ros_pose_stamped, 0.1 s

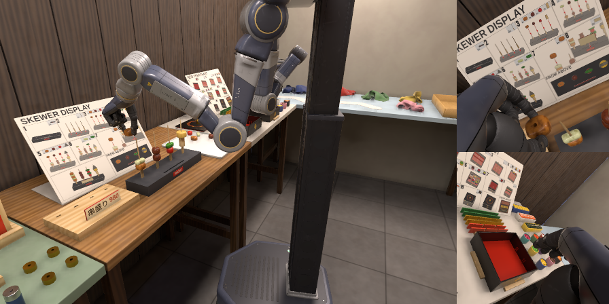R 41 -560 253, 15 -31 -94, 40 -85 34, 96, tips 15 -12 123, 21 106 124, 4 106 125, -13 107 122, -28 104 102. L 493 195 220, -5 -17 -98, -96 29 0, 13, tips 15 -27 124, 15 -64 125, 7 -45 63, -10 -42 56, -22 -41 51. Base. Camera 40 967 497, 16 -91 -39, -99 -17 -1
right_pose: {position: {x: 0.0409, y: -0.5597, z: 0.2533}, orientation: {x: 0.961, y: 0.213, z: 0.038, w: 0.170}}
right_gripper: {position: 0.0960}
right_thumb: {thumb_x: 0.0150, thumb_y: -0.0121, thumb_z: 0.1231}
right_index: {index_x: 0.0211, index_y: 0.1057, index_z: 0.1242}
right_middle: {middle_x: 0.0040, middle_y: 0.1063, middle_z: 0.1253}
right_ring: {ring_x: -0.0125, ring_y: 0.1067, ring_z: 0.1216}
right_little: {little_x: -0.0281, little_y: 0.1044, little_z: 0.1022}
left_pose: {position: {x: 0.4934, y: 0.1947, z: 0.2196}, orientation: {x: 0.592, y: -0.801, z: 0.052, w: 0.070}}
left_gripper: {position: 0.0125}
left_thumb: {thumb_x: 0.0151, thumb_y: -0.0271, thumb_z: 0.1239}
left_index: {index_x: 0.0153, index_y: -0.0644, index_z: 0.1254}
left_middle: {middle_x: 0.0067, middle_y: -0.0448, middle_z: 0.0630}
left_ring: {ring_x: -0.0099, ring_y: -0.0420, ring_z: 0.0562}
left_little: {little_x: -0.0217, little_y: -0.0414, little_z: 0.0510}
base: {forward: 0.0000, left: 0.0000, turn_left: 0.000}

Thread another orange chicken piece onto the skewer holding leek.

right_pose: {position: {x: 0.0408, y: -0.5596, z: 0.2533}, orientation: {x: 0.961, y: 0.213, z: 0.039, w: 0.170}}
right_thumb: {thumb_x: 0.0149, thumb_y: -0.0120, thumb_z: 0.1231}
left_pose: {position: {x: 0.4925, y: 0.1863, z: 0.2180}, orientation: {x: 0.588, y: -0.804, z: 0.050, w: 0.067}}
left_gripper: {position: 0.0000}
left_thumb: {thumb_x: 0.0158, thumb_y: -0.0376, thumb_z: 0.1221}
left_index: {index_x: 0.0170, index_y: -0.0534, index_z: 0.1225}
left_middle: {middle_x: 0.0066, middle_y: -0.0448, middle_z: 0.0629}
left_ring: {ring_x: -0.0100, ring_y: -0.0419, ring_z: 0.0563}
left_little: {little_x: -0.0212, little_y: -0.0409, little_z: 0.0513}
base: {forward: -0.0001, left: 0.0000, turn_left: 0.000}
